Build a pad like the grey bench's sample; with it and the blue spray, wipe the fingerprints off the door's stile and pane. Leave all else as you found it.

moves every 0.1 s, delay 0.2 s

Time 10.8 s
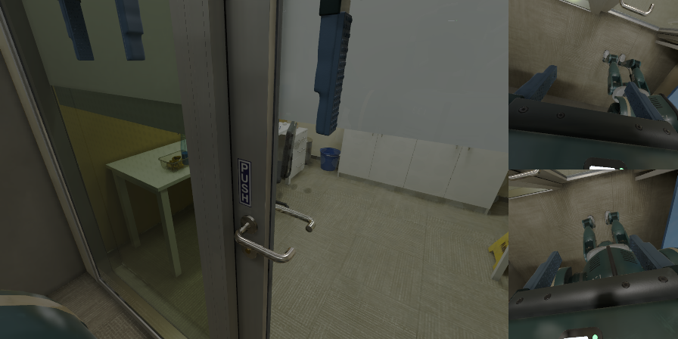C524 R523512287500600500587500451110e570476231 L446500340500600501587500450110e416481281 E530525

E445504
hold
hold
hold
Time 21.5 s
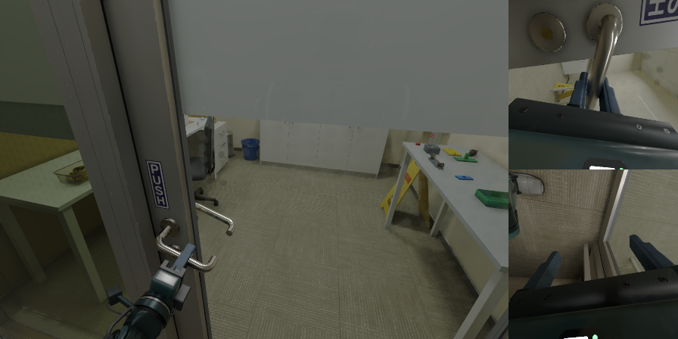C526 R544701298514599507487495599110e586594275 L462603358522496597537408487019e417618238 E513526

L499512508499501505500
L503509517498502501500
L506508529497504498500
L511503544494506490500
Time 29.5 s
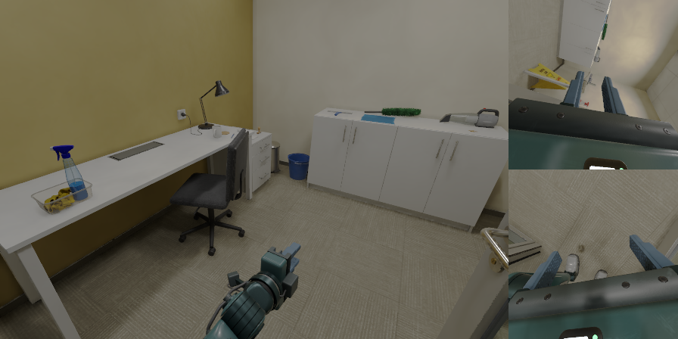C526 R524704316487595527596506528110e578608257 L525608362555513582503401514030e441621264 E513526

B567485549
B566485548
B564485547
B560486544
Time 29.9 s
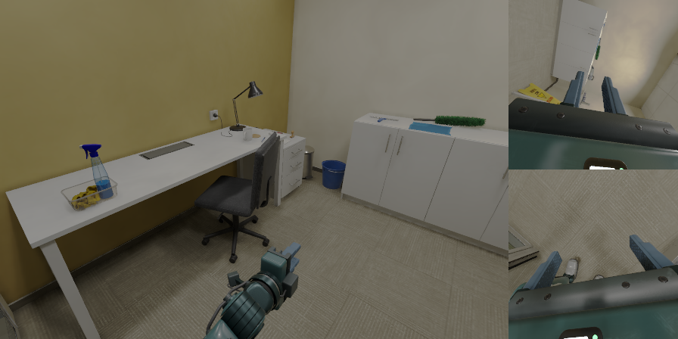C526 R524704316487595527596506528110e578608257 L525608362555513582503401514030e441620264 E513526

B556487541
B551488537
B546489534
B541490530
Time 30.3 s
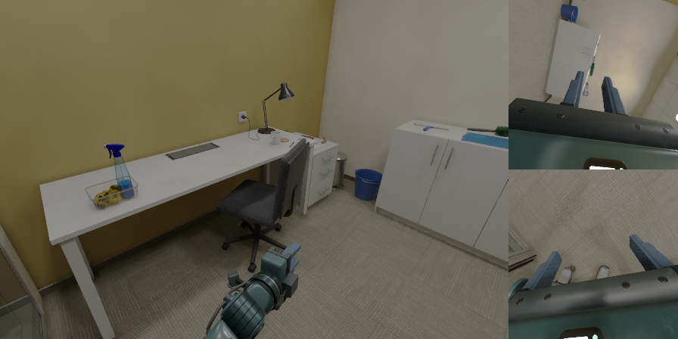C526 R524704315487595527596506528110e578608258 L525608362555513582503401514030e442620264 E513526

B535492525
B528493520
B521494516
B514496511
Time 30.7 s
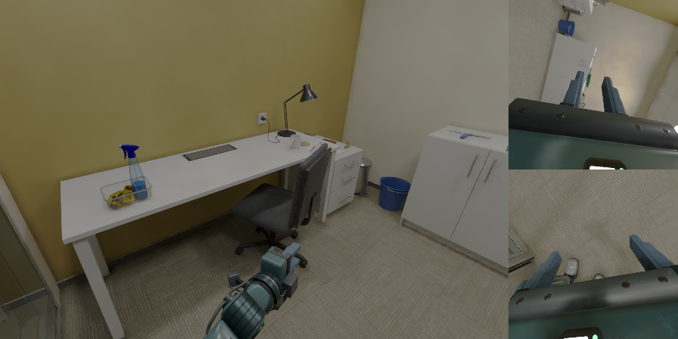C526 R524704315487595527596506528110e578608260 L525608362555514582503401514030e442620265 E513526

B507498505
B502500499
B501503494
B504506488
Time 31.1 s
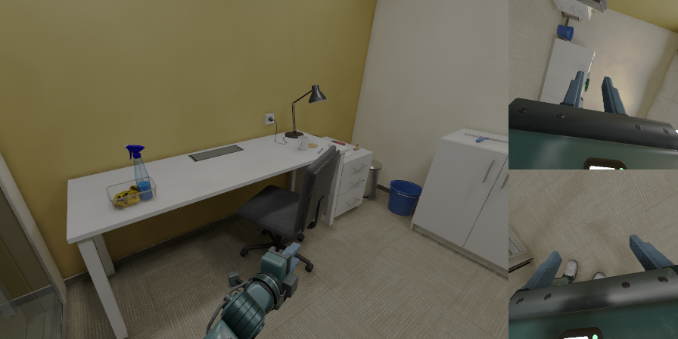C526 R524704315487595527596506528110e579608262 L525608362555513582503401514030e442620266 E513526

B507508482
B508511475
B510514469
B512516464
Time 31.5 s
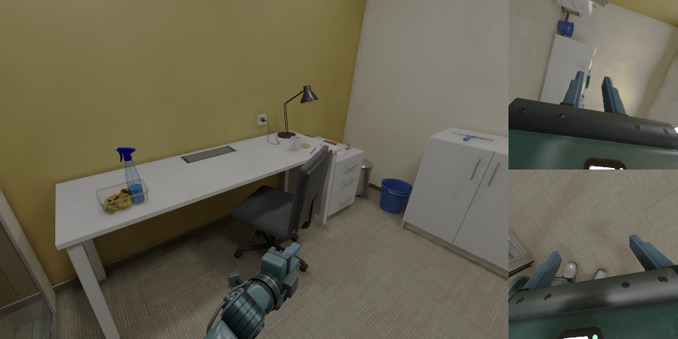C526 R524704315487595527596506528110e579608262 L525608362555513582503401514030e443621265 E513526

B514518459
B516520453
B517522448
B519524444
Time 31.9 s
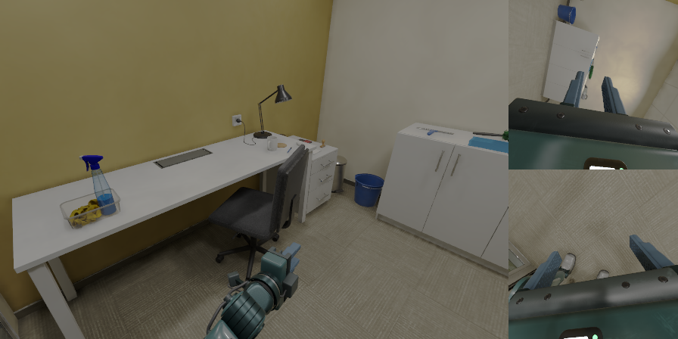C526 R524704315487595527596506528110e579608262 L525608362555513582503401514030e443621264 E513526

B520527440
B522528435
B524530431
B525531428
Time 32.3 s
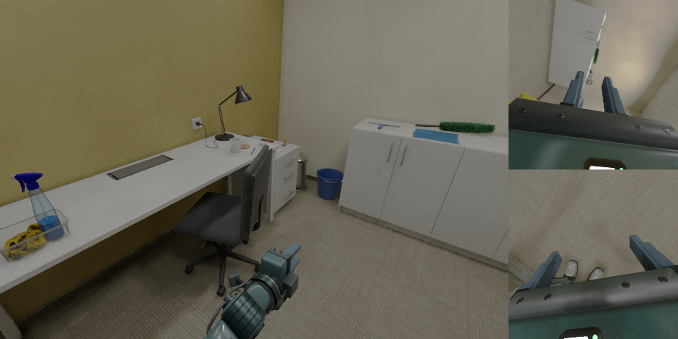C526 R524704315487595527596506528110e579608263 L525608362555513582503401514030e443621263 E513526

B526532425
B526533422
B527534419
B528535418
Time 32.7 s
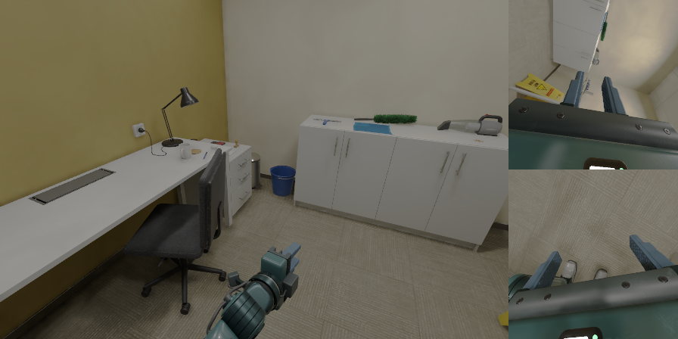C526 R524704315487595527596506528110e579608263 L525608362555513582503401514030e443621263 E513526

B529535418
B530536416
B529535416
B529536415
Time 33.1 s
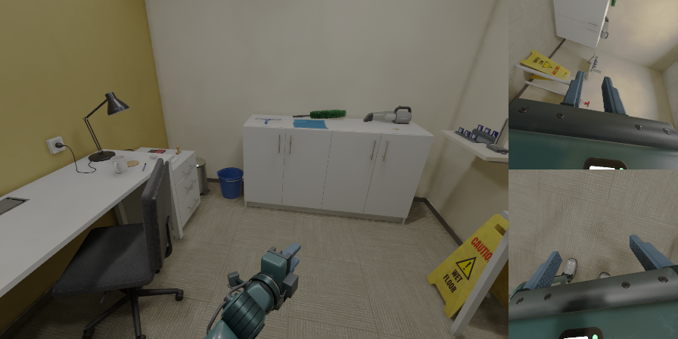C526 R524704315487595527596506528110e579608263 L525608362555513582503401514030e443621262 E513526

B529535416
B529535416
B528535418
B528535420
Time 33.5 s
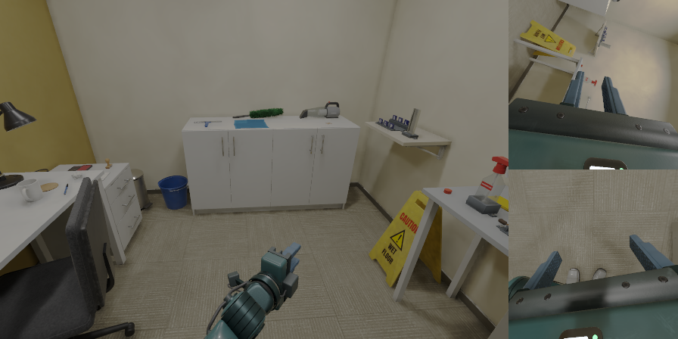C526 R524704315487595527596506528110e579608263 L525608362555513582503401514030e443621262 E513526

B527533423
B525531425
B524531428
B523530431
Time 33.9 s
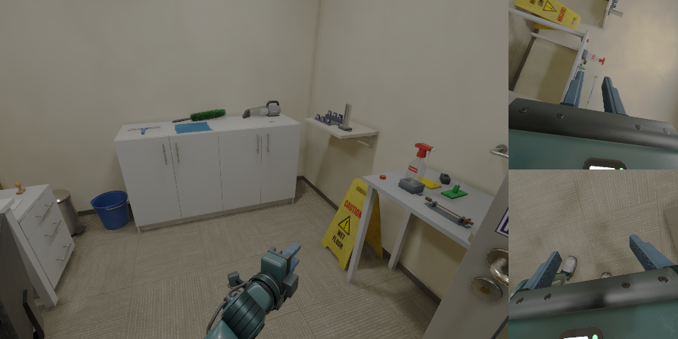C526 R524704315487595527596506528110e579608263 L525608362555513582503401514030e443621263 E513526

B522528435
B521526439
B519524444
B517522449
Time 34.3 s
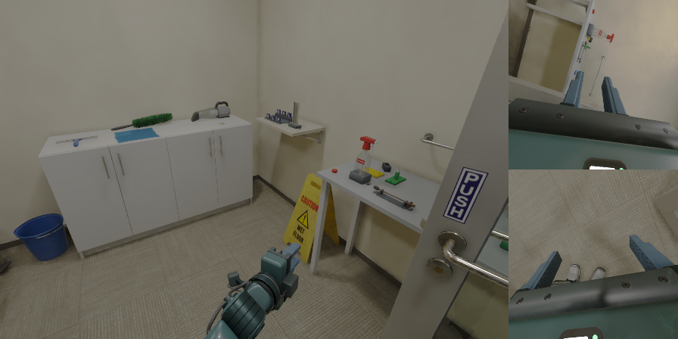C526 R524704315487595527596506528110e579608263 L525608362555513582503401514030e443621263 E513526

B515520454
B514518458
B512516464
B510513470
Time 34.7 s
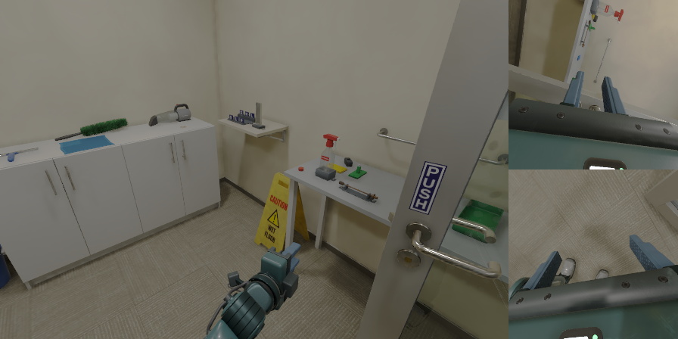C526 R524704315487595527596506528110e579608262 L525608362555513582503401514030e443621264 E513526

B507511476
B505508482
B504506488
B502503494
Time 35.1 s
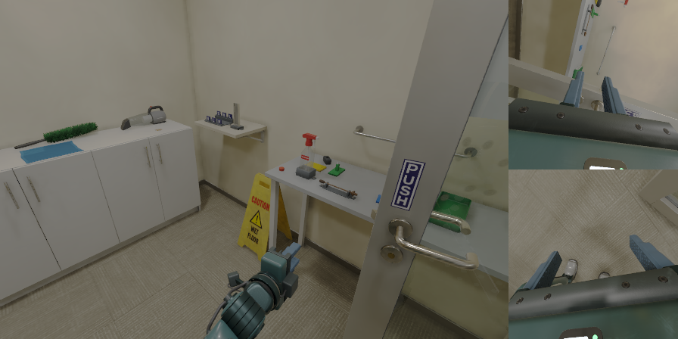C526 R524704315487595527596506528110e579608262 L525608362555513582503401514030e443620265 E513526

B501501496
B500502493
B499506486
B499509479
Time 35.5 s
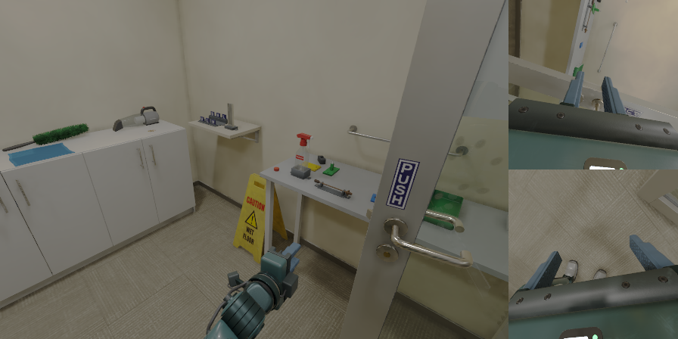C526 R524704315487595527596506528110e579608262 L525608362555513582503401514030e442621266 E513526

B499512472
B499515466
B499518459
B499520453
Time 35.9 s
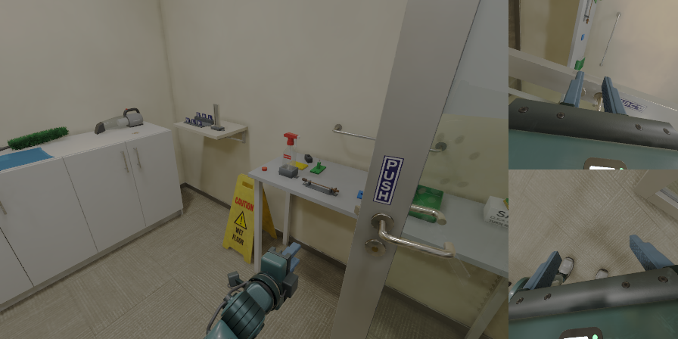C526 R524704315486595527596506528110e579608263 L525608362555513582503401514030e443620265 E513526

B499522447
B499525442
B499527437
B499528433
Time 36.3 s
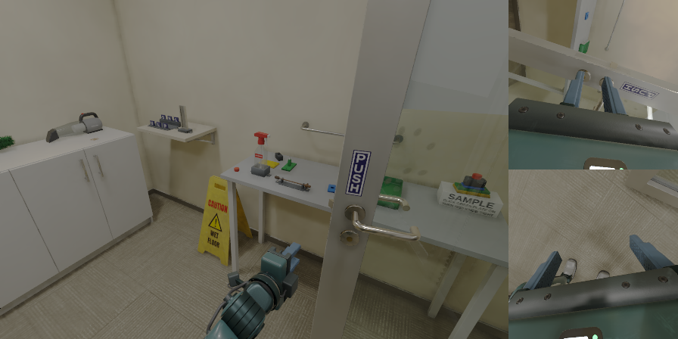C526 R524704315486595527596506528110e579608264 L525608362555513582503401514030e443621265 E513526

B499530429
B499532426
B499533423
B499533420
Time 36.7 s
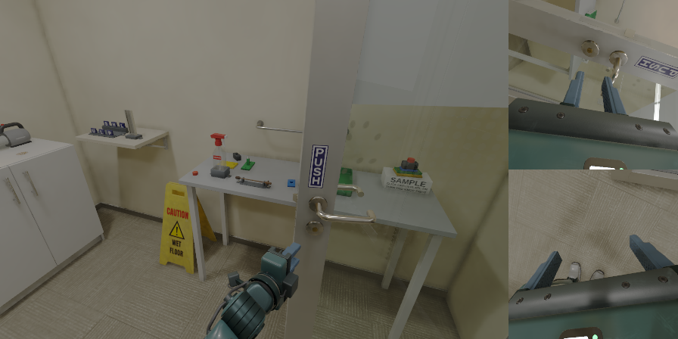C526 R524704315486595527596506528110e579608264 L525608362555513582503401514030e443621264 E513526

B499534418
B499535417
B499535417
B499535417
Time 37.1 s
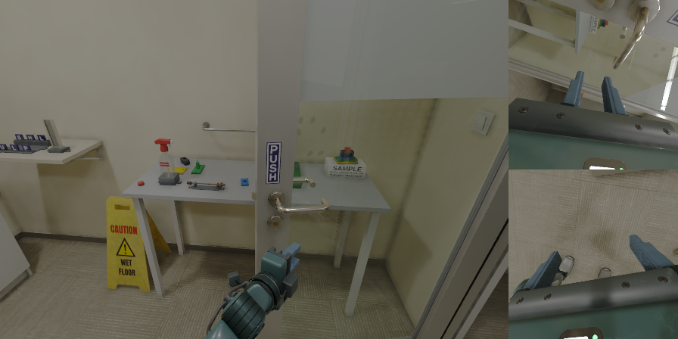C526 R524704315486595527596506528110e579608264 L525608362555513582503401514030e443621264 E513526

B499535418
B499535418
B499534421
B499533422
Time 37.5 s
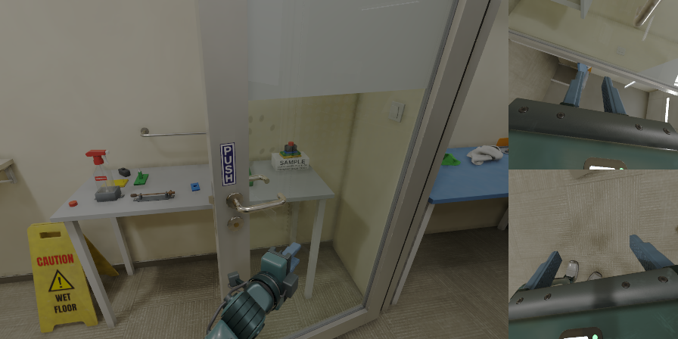C526 R524704315487595527596506528110e579608264 L525608362555513582503401514030e443621264 E513526

B499531426
B499530430
B499528434
B499526437
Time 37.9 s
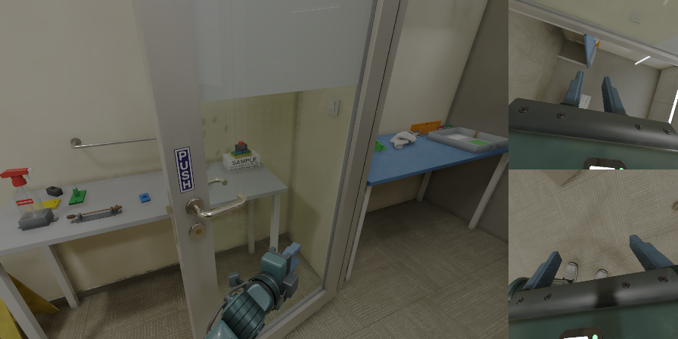C526 R524704315487595527596506528110e579608264 L525608362555513582503401514030e443621264 E513526

B499524442
B499522448
B499519454
B499517460
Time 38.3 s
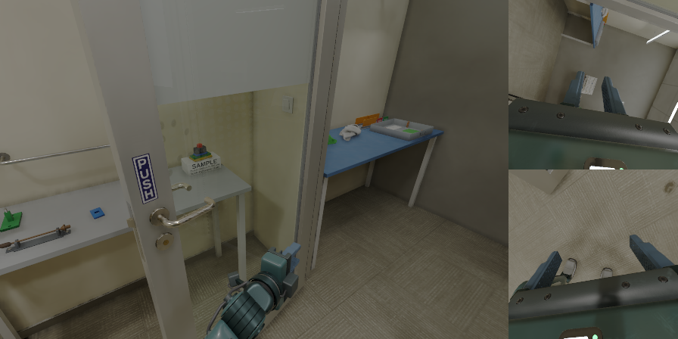C526 R524704315487595527596506528110e579608264 L525608362555513582503401514030e443621265 E513526

B499514467
B499511474
B499509480
B499506487
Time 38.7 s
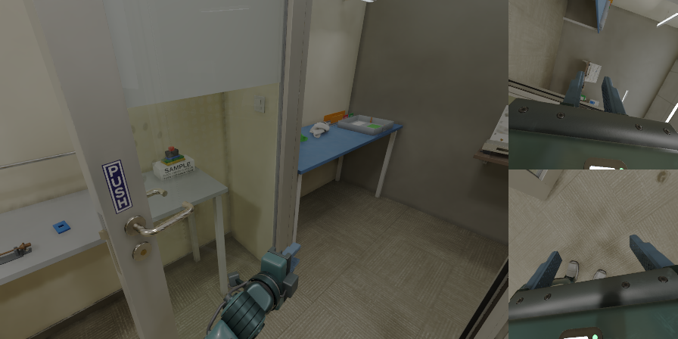C526 R524704315487595527596506528110e579608263 L525608362555513582503401514030e443621265 E513526

B500503493
hold
hold
hold
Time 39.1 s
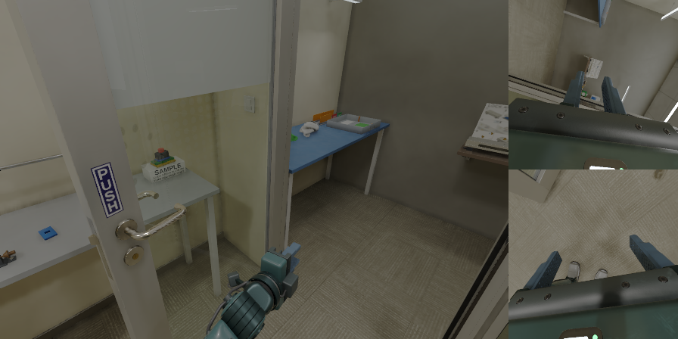C526 R524704315487595527596506528110e579608262 L525608362555513582503401514030e443621266 E513526

hold
E512501
E538504
E571508
E596512
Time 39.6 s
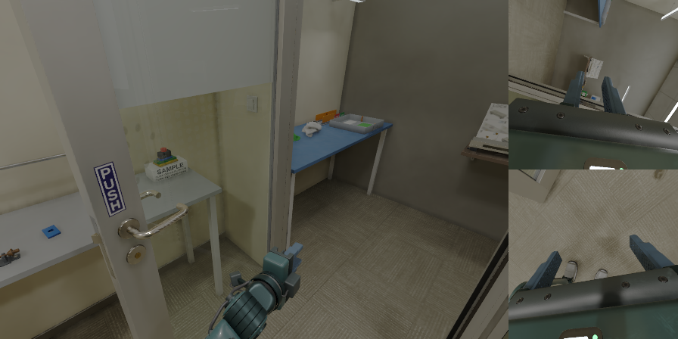C526 R526704315487595527597506525110e580608260 L529608362557513581503401514030e443620267 E514526

E604513
E592511
E562507
hold
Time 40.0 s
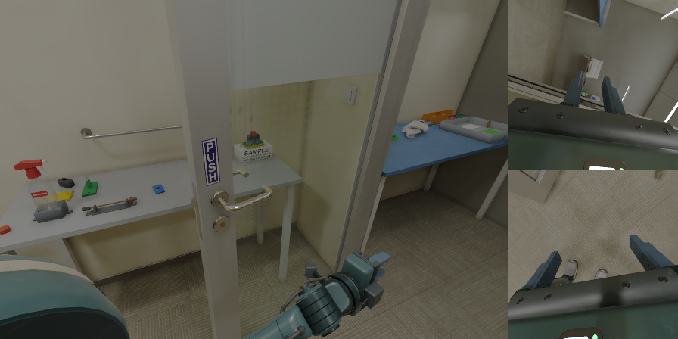C529 R557703298499595530599506487110e586606227 L578607341584513553508401512030e463619286 E537529

hold
hold
hold
hold
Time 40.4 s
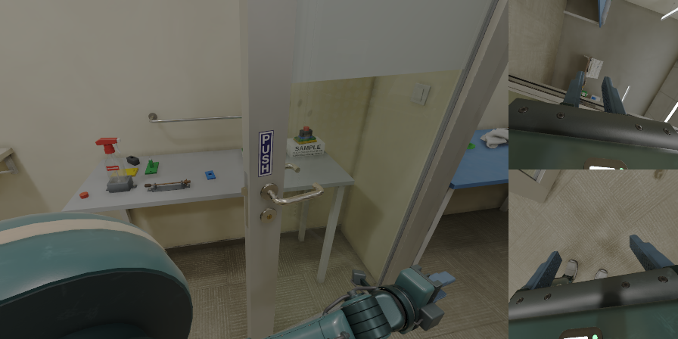C530 R568702288504595530596506471110e585606214 L594606327591513539510401510030e472619291 E546530

hold
R511486488498504501500 L474494510506495502484
R521471476495508502500 L448488520513491504500
R526465471494510502500 L439486522515490504500e454502494
R525465471494510502500 L439485523515489504500e455499493
R526465471494510502500 L439485524516488505500e455497490
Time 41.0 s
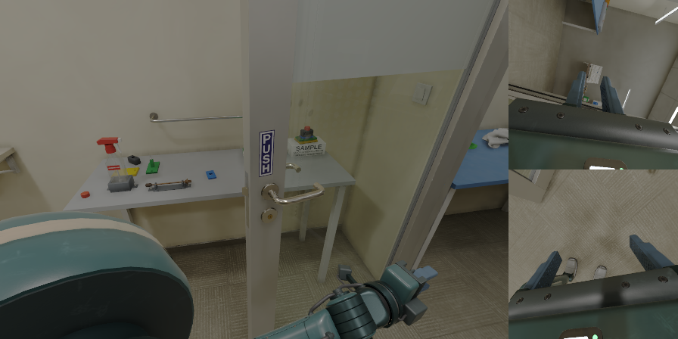C530 R572696283504596527594506465110e590604208 L583604331588512546513401502021e464620290 E546530

R526465472494510503500 L438485523516489505500
R525466471494510503500 L439485523515489504500
R525465471494510502500 L439485523515490504500e455487487
R524465471494510502500 L439485523513497505500e443475503
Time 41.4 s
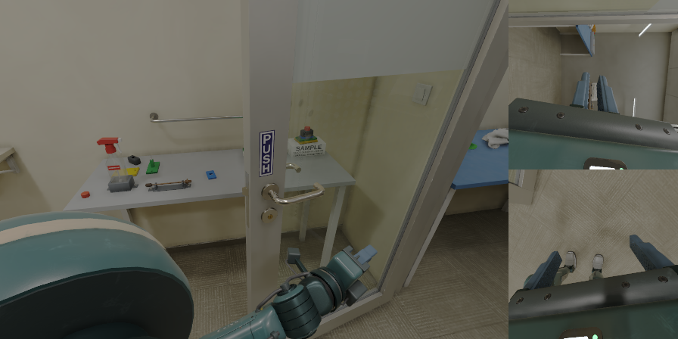C530 R583681271504598518587505451110e602595196 L557598341578506562521404483014e444618286 E546530

R523464473494509502500 L440485522509504505500e433460515
R522464475494509502500 L442486522508507505500e434451512
R520462477494510503500 L443486521508507505500e442448502
R517460479495509502500 L444485521508508505500
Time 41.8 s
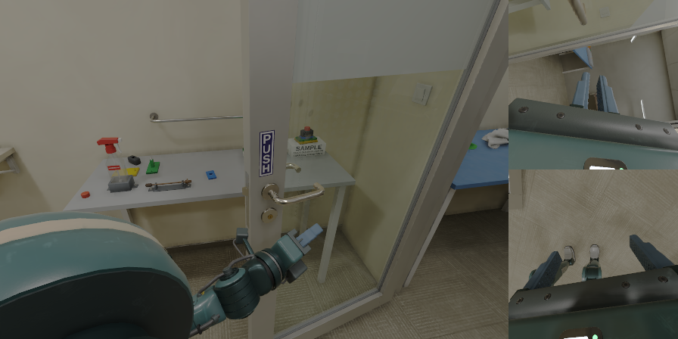C530 R594666258503600509579503439110e609585185 L530592351575500566529410467014e420607287 E546530

R515459482496507502500e509475484 L443485521508508505500
R513457485497504501500 L442486522508507505500
R510455488 L443486523508507504500
R507454490 L446486524509508504500
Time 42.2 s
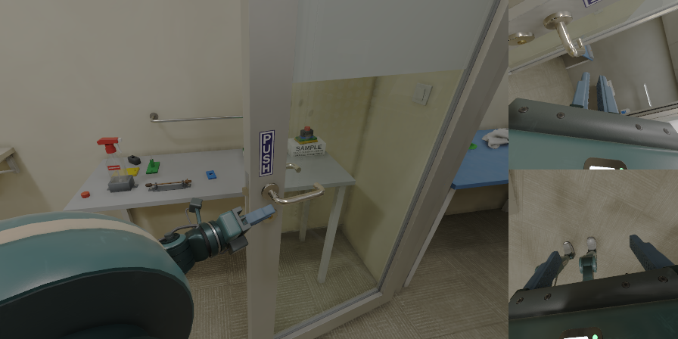C530 R602648249500600501571501429110e613575176 L505586359582499557531418453014e398585285 E546530

R505453492 L452487527508508504500e495488500
R504452494 L465487531506512503500e504502517
R503451496 L478487534504517502500e510505537
R503450496 L491488538502521501500
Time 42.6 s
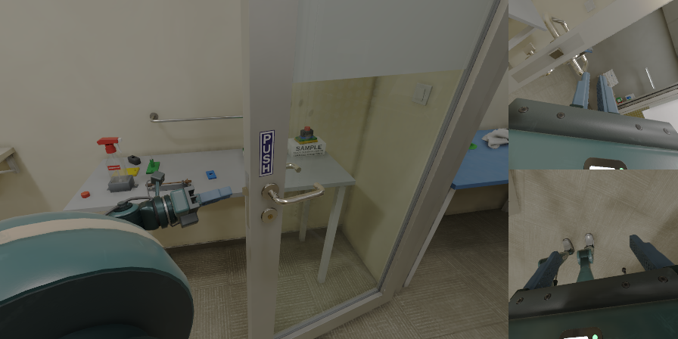C530 R605628244500600500570500429110e615565170 L482581370589499546531427440014e392574282 E546530

R503452496 L501488539500522500500
R502462496 L506489531500518500500
R502471497 L508492522500514500500
R501476498 L508495517500512500500
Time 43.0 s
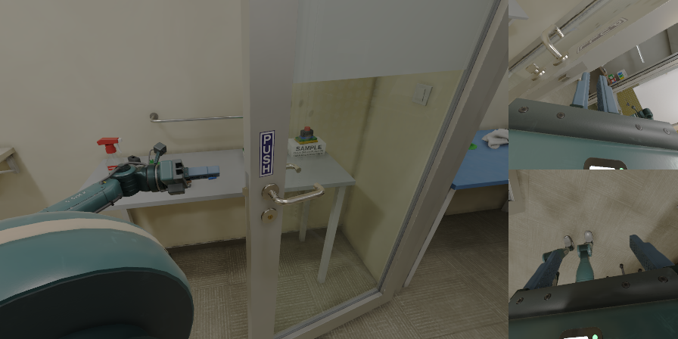C530 R607606242501600500570500429110e616558168 L477576385598500517512429431014e398572305 E546530

R501476498500500501500 L508496517500510500500
R501475498 L511497515500506500500
R502473497 L516497513
R502472497 L517499511
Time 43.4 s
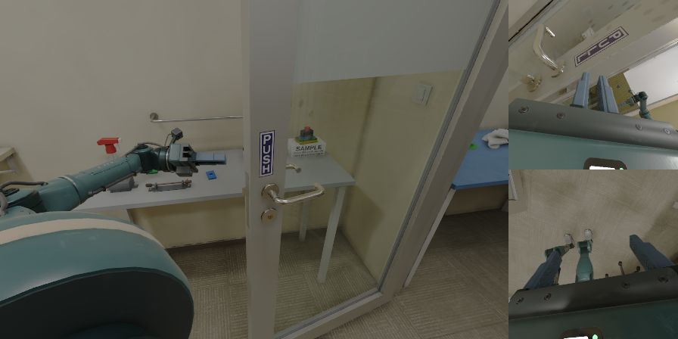C530 R607594241500600500570500429110e617554168 L480573394600500497498429430014e407561323 E546530

R501477498 L519501511500499501500e513511510
R500488499 L528502511e517525508
L532501510
L521499506
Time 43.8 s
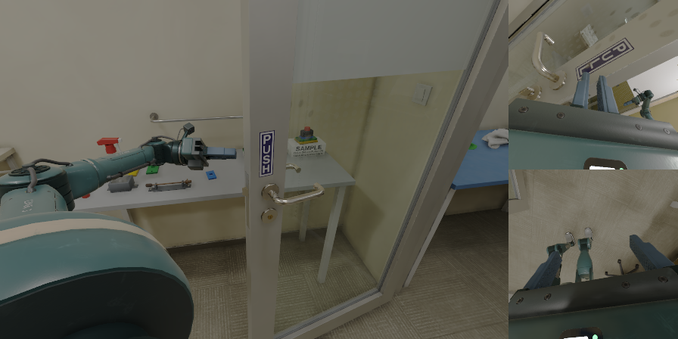C530 R608583240500600500570500429110e617551169 L488572399600500496497429429014e413558330 E546530

hold
L500500500
hold
L501500498
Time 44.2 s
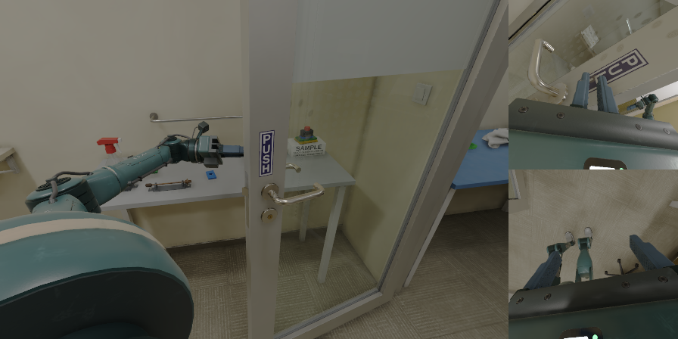C530 R608582240500600500570500429110e617551169 L497572401600500496497429429014e418565333 E546530

L505500490500501500500
R500500500 L508500481500502500500
L512499473500504500500
L517500463500506500500
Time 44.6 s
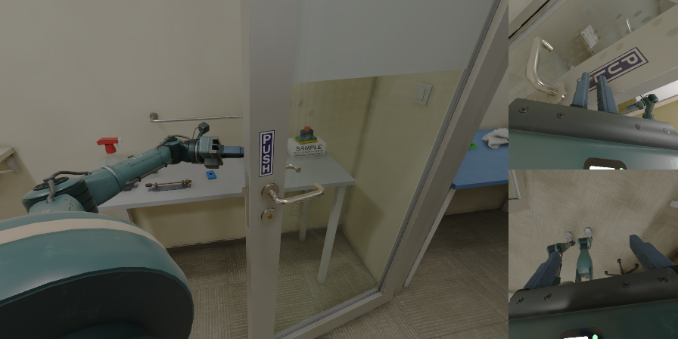C530 R608582240500600500570500429110e618551169 L498572400600500496497429430013e417564332 E546530

L521500458501507500500
L523500455500507500500e490493493
L524500454500506500500e490502490
L526500451500506500500
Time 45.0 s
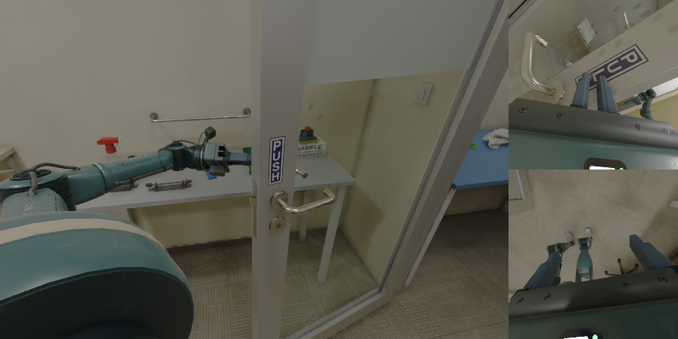C530 R608582240500600500570500429110e618551169 L504572387600500490493429430014e412558329 E546530

L530500448500508500500
L535501444500509500500
L538501443500508500500
L539501444500508501500e509503508
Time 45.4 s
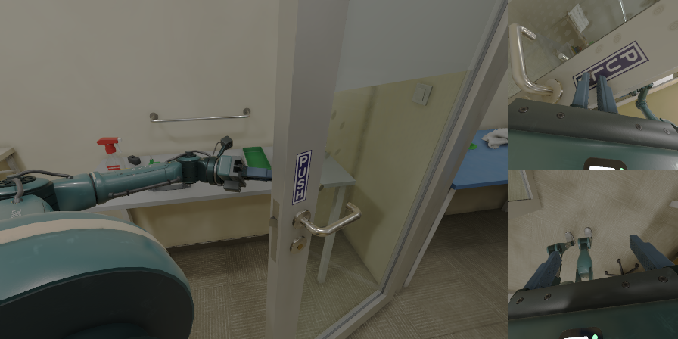C530 R608582240500600500570500429110e618551169 L516572367598500482487429431014e408559325 E546530

L542501445e513515508
L546501446
L545501451500498500500
L541501458500495501500
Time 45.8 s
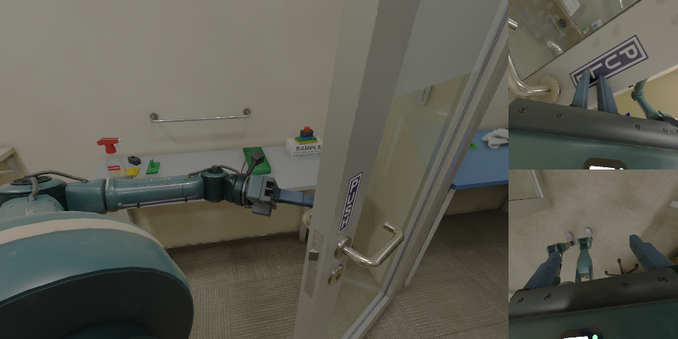C530 R608582240500600500570500429110e618551169 L533572343596500472480429432014e412562328 E546530

L537501464500493501500
L534501469500493500500
L532500473500494500500
L532501474501495500500
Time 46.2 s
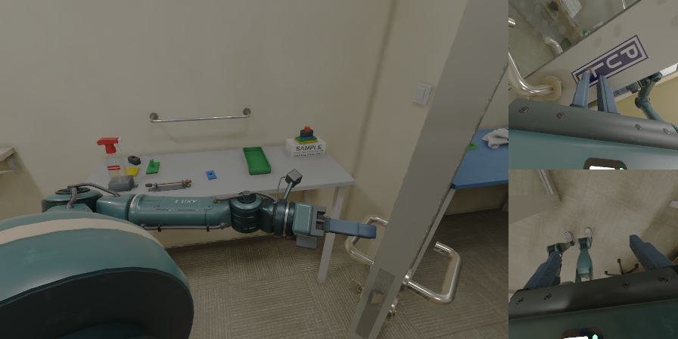C530 R608582240500600500570500429110e618551169 L551572324598500478485429431014e422570334 E546530

L537501472501494501500e549507517
L548502466500492501500e568518513
Re500497499 L558503461500491501500e585523505
L563501460501490501500e592525492
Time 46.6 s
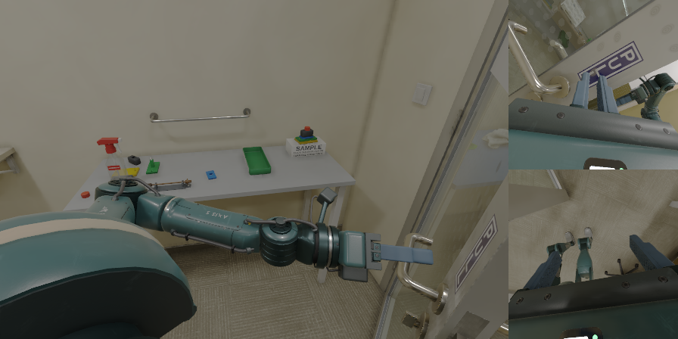C530 R608582240500600500570500429110e618551169 L567571311599499487490429430014e440572342 E546530

L564501461501490501500e591524478
L565501464500490500500e585519468
L567501467500492500500e578510462
L573501468500499500500e568500462
